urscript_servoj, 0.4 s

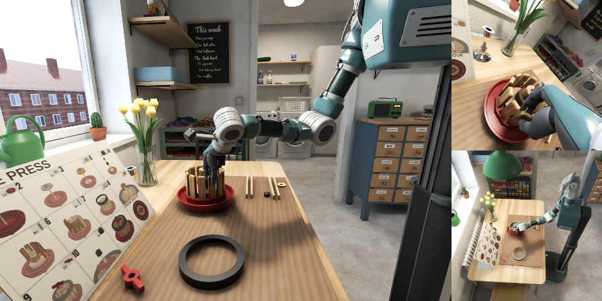R joints 20 0 -44 85 -26 -100 89, 511 -10 875, 4 -3 -100, 63 -78 5, 15, tips 14 31 125, 24 61 126, 6 62 125, -10 42 57, -22 41 52. Torso joints 846. Base. Camera 254 612 1136, 31 -92 -24, -95 -31 -1
servoj([0.3573, 0.0046, -0.7693, 1.4778, -0.4539, -1.7429, 1.5553])
rq_move(214)
set_thumb([0.014, 0.031, 0.125])
set_index([0.024, 0.061, 0.126])
set_middle([0.006, 0.062, 0.125])
set_ring([-0.010, 0.042, 0.057])
set_little([-0.022, 0.041, 0.052])
set_torso([0.846])
set_base([0.000, 0.000, 0.0000])

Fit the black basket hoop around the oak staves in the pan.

servoj([0.3660, 0.0038, -0.7633, 1.5174, -0.4542, -1.7817, 1.5290])
rq_move(187)
set_thumb([0.015, 0.026, 0.125])
set_index([0.024, 0.068, 0.126])
set_middle([0.006, 0.067, 0.125])
set_ring([-0.010, 0.041, 0.064])
set_little([-0.022, 0.040, 0.058])
set_base([0.000, 0.000, 0.0001])
